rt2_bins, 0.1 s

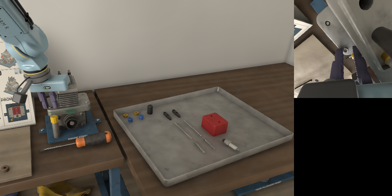R 540 -132 104, 7 -12 -99, -37 -93 8, 17. Base. Camera -201 -146 507, 81 -33 -48, -36 -93 3

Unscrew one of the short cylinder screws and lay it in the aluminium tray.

0 129 128 128 131 123 96 195 128 128 128
